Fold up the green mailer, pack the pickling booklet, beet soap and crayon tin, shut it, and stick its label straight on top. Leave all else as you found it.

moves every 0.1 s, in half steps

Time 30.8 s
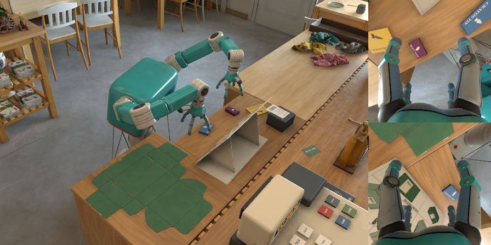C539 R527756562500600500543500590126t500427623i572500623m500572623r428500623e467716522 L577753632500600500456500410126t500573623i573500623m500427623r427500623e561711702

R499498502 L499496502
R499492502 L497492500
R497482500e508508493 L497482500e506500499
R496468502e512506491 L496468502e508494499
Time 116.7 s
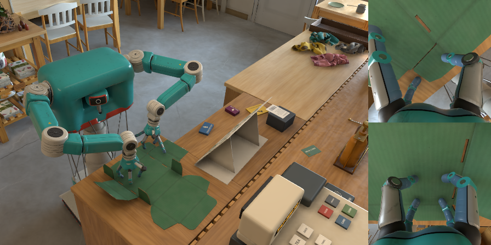C539 R453790506501600500401501488061t500463623i539500623m500538622r461500622e386720482 L470792558485597481440476424059t500538618i596500609m500465616r405500609e524717619

Rt500502500i496500500m500497500r504500500 Lm500496503
Rt500506499i491500499m500491499r509500499 Lm500495503
Rt500505499i492500499m500493499r507500499 L500504497m500494504
Rt500504500i493500500m500494500r506500500 L495498496492500507500m500493504
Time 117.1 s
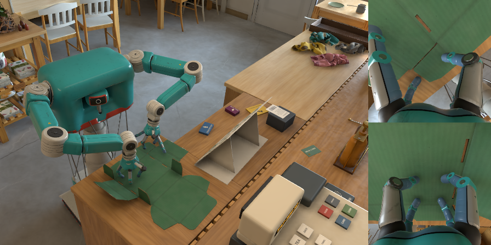C539 R453790506501600500401501488055t500465622i537500622m500534622r463500622e386720482 L470792558486597481440476424060t500538618i596500609m500465617r405500609e523717619

Rt500501500i495500500m500498500 L492494494486500512500m500492504
R496524499t500500501i497500501m500500501r503500501 L489492494483500515500
Ri498500501m500501501r502500501 L489490494482500517500m500495503e510504533
Rt500499501i499500501 L495492496478500518500
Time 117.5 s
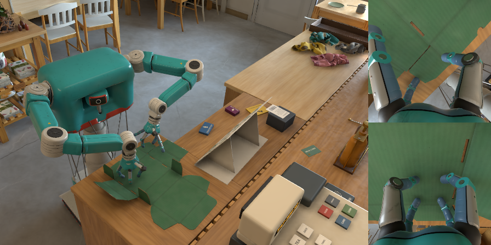C539 R453790506501600500401501488055t500465623i536500622m500534622r463500622e386720482 L468789557477592469443461427066t500538618i596500609m500459619r405500609e525718625

Rm500502501r501500501 L500492500477500520500
Rt500498500 L503494502476500522500m500500501
L503494502473502522500m500501501
Ri500500501m500503501 L503494502473502522500m500503501
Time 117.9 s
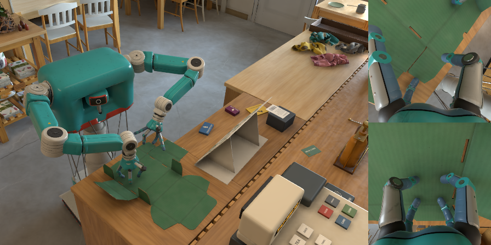C539 R453790506501600500401501488055t500465623i536500622m500534622r463500622e386720482 L468787558464581454450442436067t500538618i596500609m500458619r405500609e527720637

L502496501476500522500m500503500
Rr500500501 L500498500483500515500m500504500
Lm500505500
Lm500505500
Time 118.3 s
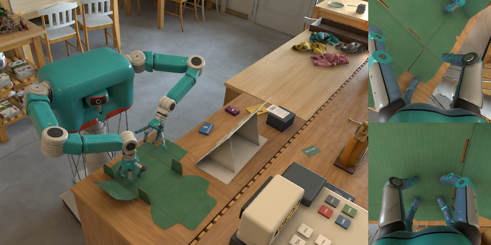C539 R453790506501600500401501488055t500465622i536500622m500534622r463500622e386720482 L469786558459574447454433442066t500538618i596500609m500459619r405500609e527722644

Lm500506500
Lm500507500
L495498494496500505500m500507500
L495496494m500508500
L496496492496500505500m500509500
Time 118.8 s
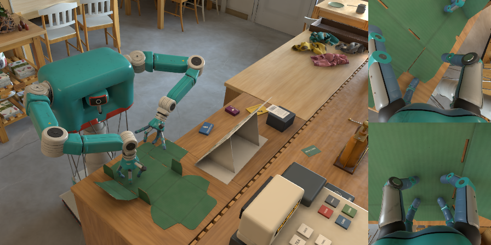C539 R453790506501600500401501488055t500465622i536500622m500534622r463500622e386720482 L469786558458574447455432442066t500538618i596500609m500458619r405500609e527722645

L496494492
Lm500511499
L495494494496500502500m500512499
L495486491m500513498
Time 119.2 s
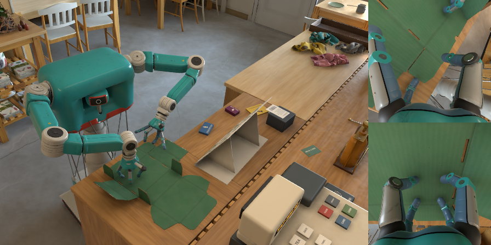C539 R453790506501600500401501488055t500465622i536500622m500534622r463500622e386720482 L469786558458573446455432442067t500538618i596500609m500458619r405500609e527722645

L493478489m500514498
L489466484m500515498
L484460478499500502500m500516497
L479460471m500517497
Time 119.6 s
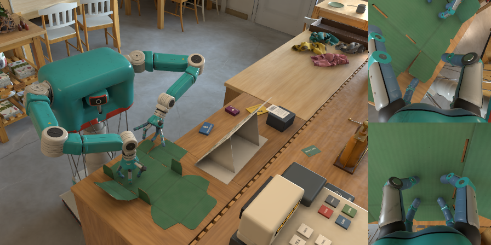C539 R453790505501600499401501488056t500465622i537500622m500534622r464500622e386720482 L467779557459574447455433441066t500538618i596500609m500458618r405500609e527719644

L476464466500502500500m500518497e499484462
L473472459502502497500
L472482458504500495500
L473490459504500495500m500499503
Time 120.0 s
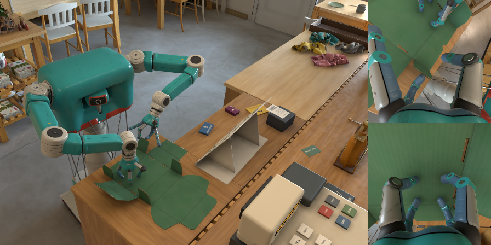C539 R453790505501600499401501488056t500465622i537500622m500534622r464500622e386720482 L462774550461577450453436439046t500538618i596500609m500478613r405500609e527716634

L472496458506500495500m500493505
L467506454506500495500m500488506
L467514451506500495500m500484507
L467518451t500499499m500486503
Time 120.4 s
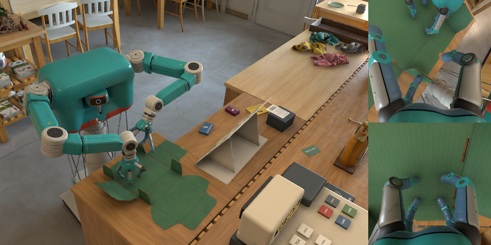C539 R453790505501600499401501488056t500465622i537500622m500534622r464500622e386720482 L455776541463581454450441437057t500538618i596500609m500467619r405500609e524718620

L469520456501500498500m500490501e477516442
L473530464t500499500m500492500e476518449
L478536470e481526463
L484538478
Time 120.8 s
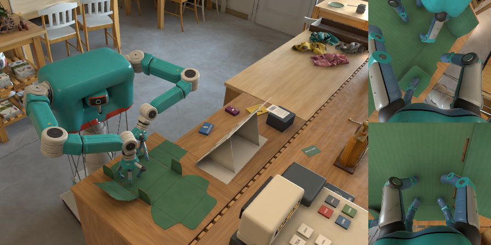C539 R453790505501600499401501488056t500465622i537500622m500534622r464500622e386720482 L449783534464581454450441436064t500537618i596500609m500459619r405500609e519722609

L489534484t500501501
L495522491t500501500m500500499
L498506499m500499501
L507482508
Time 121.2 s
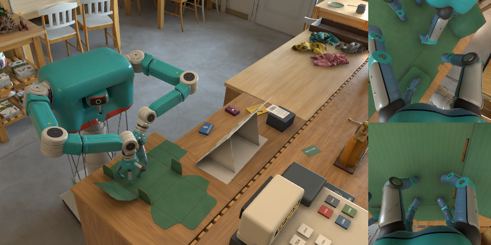C539 R453790505501600499401501488056t500465622i537500622m500534622r464500622e386720482 L448785533464581454450442436063t500538618i596500609m500462617r405500609e518725607

L515458517
L523442526502498497500m500499501
L527440531506500495500
L526440532511500493500m500502500
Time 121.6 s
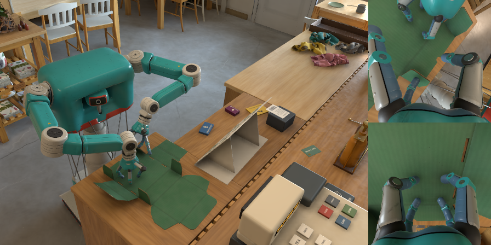C539 R453790505501600499401501488056t500465622i537500622m500534622r464500622e386720482 L453774539466583456449445434065t500538618i596500609m500460619r405500609e521717612

L524442528512500491500
L515462517509500495500m500502499e501458508
L506486505504500498500m500502499
hold
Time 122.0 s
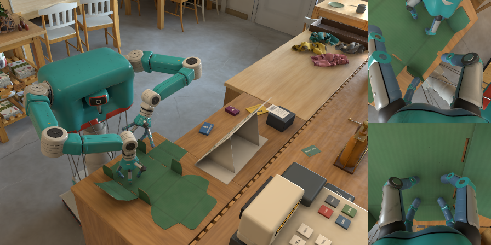C539 R453790505501600499401501488056t500465622i537500622m500534622r464500622e386720482 L456768542469587461447450432062t500538618i596500609m500462618r405500609e522709615

hold
hold
hold
L504502505505506486500t500498499m500504497r499500499
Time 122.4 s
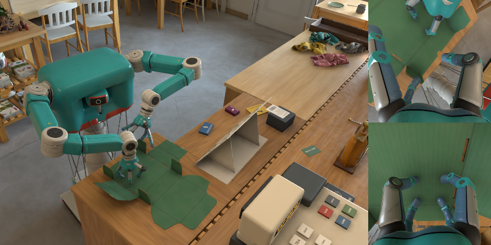C539 R453790505501600499401501488056t500465622i537500622m500534622r464500622e386720482 L456768542470587461446451432062t500538618i596500609m500462618r405500609e522709615

L504506511510512470500t500491495m500512493
L503510515511514463500t500488493
L505510516512514461500m500511496
L507510518514514463500t500495497m500507498
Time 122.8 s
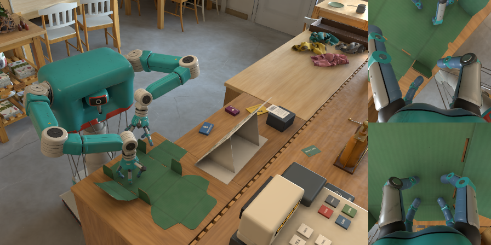C539 R453790505501600499401501488056t500465622i537500622m500534622r464500622e386720482 L457770546491595471429474435038t500526611i596500609m500475612r405500610e517703607

L505508516514514463500t500498499m500506499
L503510515511514463500t500498500m500505500
L503512515511514463500t500497500m500505500
L505514514510512467500t500496500
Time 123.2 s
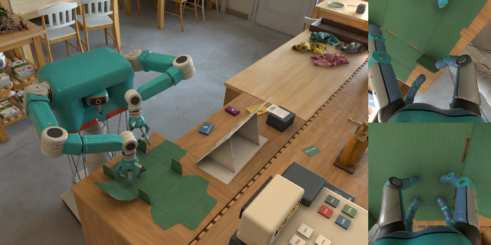C539 R453790505501600499401501488056t500465622i537500622m500534622r464500622e386720482 L459773550515597480419500442030t500523611i596500609m500480611r405500610e510698598

L504516511510510475500t500498500m500501500
L502524507507506485500t500496499i499500501m500503498r499500499e477498474
L502528501t500498500i501500500m500501500e489512484
L501532498t500499499i499500500m500503498e496518489
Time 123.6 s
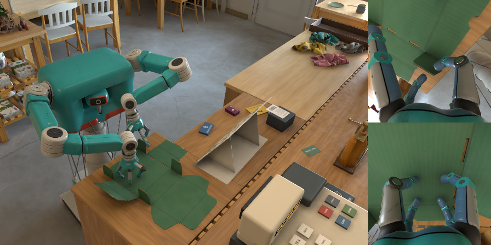C539 R453790505501600499401501488056t500465622i537500622m500534622r464500622e386720482 L459779551523596483417510445024t500520611i596500608m500483610r406500610e506698592

L503534500t500496498i497500502m500508497r501500500e501522493
L500534500t500499500i500500499m500501500r498500498
L500530500t500497499i501500499m500503499r499500499
L501518498t500499501i505500496m500497502r496500497
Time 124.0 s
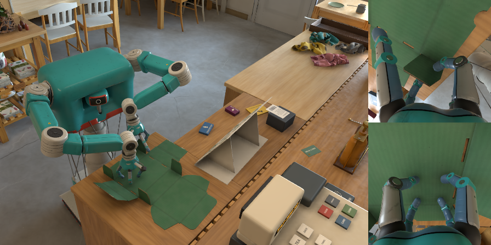C539 R453790505501600499401501488056t500465622i537500622m500534622r464500622e386720482 L459785551523596482417510445018t500518610i592500612m500486609r407500612e506703591

Lt500498499i504500497m500503499r497500498
Lt500498502i504500496m500499502r497500497
Lt500499500i502500498m500502499r499500499
Lt500496498i499500501m500506497r501500501
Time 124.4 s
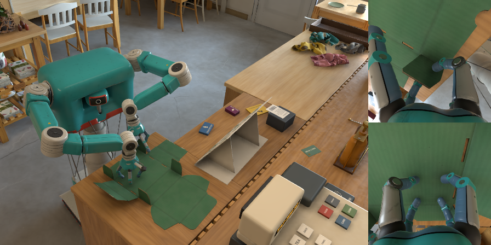C539 R453790505501600499401501488056t500465622i537500622m500534622r464500622e386720482 L459786551523596482417510445016t500516610i595500609m500487610r406500611e506704591

Lt500499500i501500499m500501500r498500498
Lt500497499i498500501m500503499r499500499
Lt500501501i501500499m500498502r497500497
Lt500498499i501500499m500503499r499500499
Lt500499501i504500497m500498502r497500497
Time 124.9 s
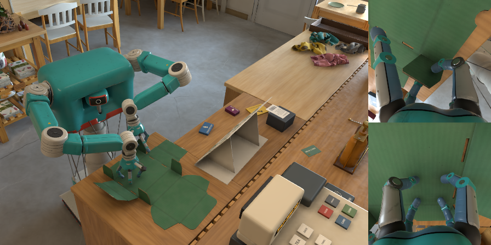C539 R453790505501600499401501488056t500465622i537500622m500534622r464500622e386720482 L459786551523596482417510445011t500514610i593500611m500489609r407500611e506704591

Lt500499500i502500498m500502500r498500498
Lt500499502i503500498m500500502r497500497
Lt500500501m500501500
Lt500497498i499500501m500505497r498500498
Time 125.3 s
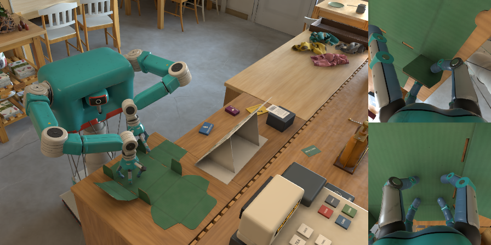C539 R453790505501600499401501488056t500465622i537500622m500534622r464500622e386720482 L459786551523596482417510445009t500512611i596500609m500490610r407500612e506704591

Lt500499500i500500499m500501500r496500497
Lt500497498i499500500m500504498r497500498
Lt500495497i498500502m500507495r501500500
Li495500504r505500504
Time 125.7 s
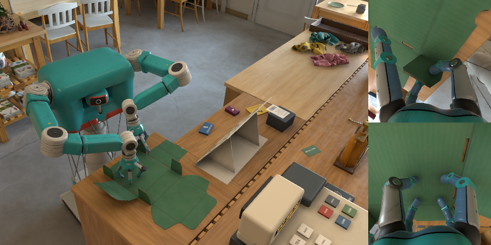C539 R453790505501600499401501488056t500465622i537500622m500534622r464500622e386720482 L459786551523596482417510445002t500509609i592500613m500494608r408500612e506704591

Lt500494497i495500504m500508495
L501498498502500501500i495500504m500508494r505500504
L505494494508500509500i496500503m500509494r505500504
L510490490517500518500t500494496i497500502m500510493
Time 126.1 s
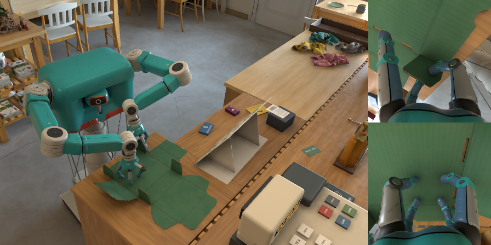C539 R453790505501600499401501488056t500465622i537500622m500534622r464500622e386720482 L459785551519597486417508445002t500509610i587500616m500494609r413500616e506704591

L513488487519500525500r503500502
L514488485520500526500t500493495
L517490485520500526500i498500501
L518490486520502526500r501500501
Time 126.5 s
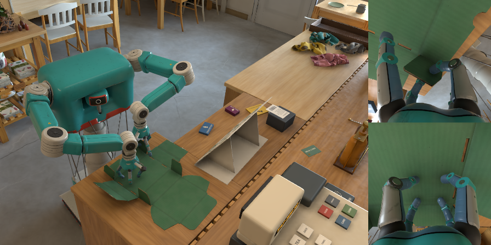C539 R453790505501600499401501488056t500465622i537500622m500534622r464500622e386720482 L461783549500600501416500446001t500509610i584500618m500495609r415500618e510706596

L519490485520500526500t500492494i497500502r502500501
L521490483519500525500i497500502
L519494485519500525500
L519496485518500526500i499500500m500510493r502500501
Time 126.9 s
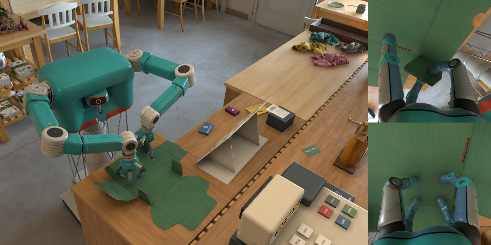C539 R453790505501600499401501489056t500465622i537500622m500534622r464500622e386720482 L464782547481597515416492446001t500509610i581500620m500495609r418500619e512710598

L519498485519500527500
L521498483520500526500r503500501
L521502483520500523500i497500501
L518504486517500521500t500494495m500507495
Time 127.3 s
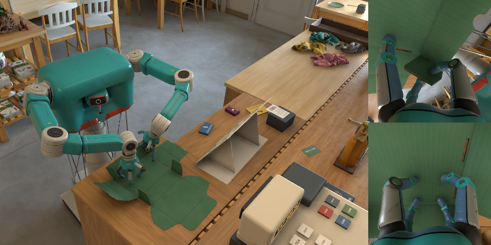C539 R453790505501600499401501489056t500465622i537500622m500534622r464500622e386720482 L467781544464589528419485444001t500509610i580500620m500495609r421500620e512717596

L506502495504500505500t500498498i499500500m500503498r499500500
L498502503490500487500t500501500i502500499m500499500r498500499
L491500508483500479500t500502500m500498500
L488494509482500478500t500504500m500496500
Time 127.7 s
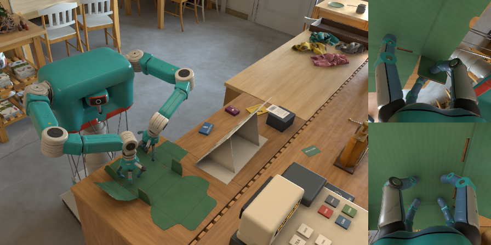C539 R453790505501600499401501489056t500465622i537500622m500534622r464500622e386720482 L466781545471593522418488445004t500511611i581500619m500494609r419500620e512715597

L487480507483500479500t500505500m500495500
L488464509486500479500t500511501i507500496m500487501r493500496
L489446507488500483500t500517502i510500494m500480502r489500493e498440509
L494436505490500487500t500513501i511500493r488500492e497440510
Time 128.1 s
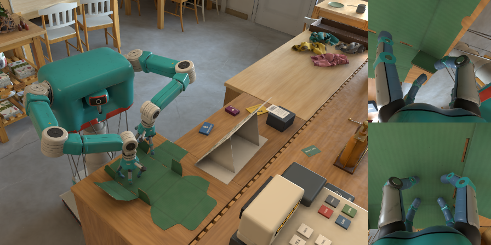C539 R453790505501600499401501489056t500465622i537500622m500534622r464500622e386720482 L464773547485598512416494446031t500524612i588500615m500480611r412500615e512706599

L496456502493500492500i509500493r491500493e496466505
L499484502r494500495
hold
Lt500500499i503500497m500499500r497500497
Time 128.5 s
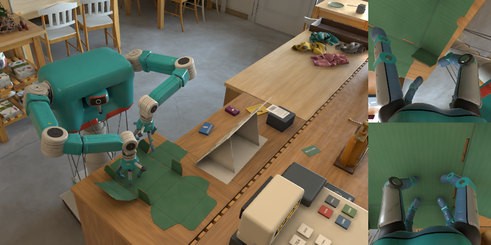C539 R453790505501600499401501489056t500465622i537500622m500534622r464500622e386720482 L464769547487599510416494446043t500529612i593500612m500472611r406500611e512701600

L506498499500498500500t500503501m500494503r497500497
L528488504492486501500t500507505m500490507r497500497
L554478512482474504500t500508506i502500498
L581474520474462505500t500506505
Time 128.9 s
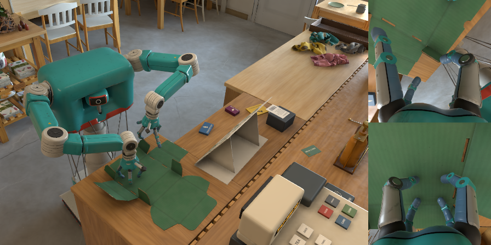C539 R453790505501600499401501489056t500465622i537500622m500534622r464500622e386720482 L471766549485599499424488436059t500536616i592500612m500463618r406500611e516700607

L594482522471458505500i502500498
L592508521478468506500i502500498
L582540521488480503500i502500498
L574564519
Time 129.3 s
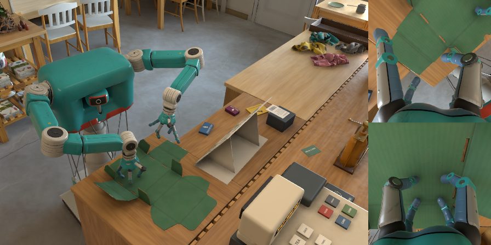C539 R453790505501600499401501489056t500465622i537500622m500534622r464500622e386720482 L490770553485597482440476424062t500537618i590500613m500462618r406500611e524702628

L568576520
L559578518e508536522
L549574515e506530515
L529564508
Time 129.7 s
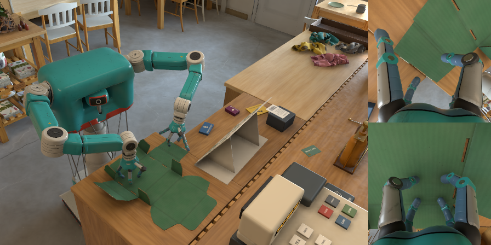C539 R453790505501600499401501489056t500465622i537500622m500534622r464500622e386720482 L502787557485597482440476424062t500537618i590500614m500462618r406500611e526710633

L512552501
L500530497
hold
hold
